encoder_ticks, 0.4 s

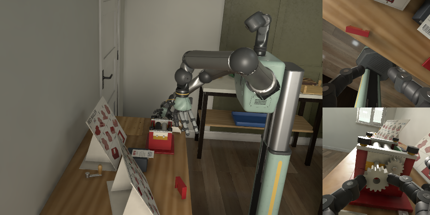R joints 47 51 -90 52 -5 89 117, 511 -283 96, 0 100 0, 97 0 26, 28, tips 0 -23 143, 23 77 145, 0 22 145, -23 78 145. L joints 138 53 -131 123 -76 23 -88, 440 297 308, -1 0 -100, 50 -87 0, 34, tips 0 27 145, 23 -103 129, 0 -25 147, -23 -103 129. Torso joints 814. Base. Camera 511 1677 909, 1 -94 -35, -100 -4 6
2585,2632,1028,2638,1988,3064,3378,28,0,-23,143,23,77,145,0,22,145,-23,78,145,3620,2653,563,3444,1184,2313,1048,34,0,27,145,23,-103,129,0,-25,147,-23,-103,129,814,0,0,2048

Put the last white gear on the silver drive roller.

2583,2635,1032,2661,1985,3044,3376,14,0,12,125,23,77,145,0,-28,112,-23,79,145,3620,2653,563,3444,1184,2313,1048,33,0,26,145,23,-103,129,0,-25,147,-23,-103,129,814,0,0,2048
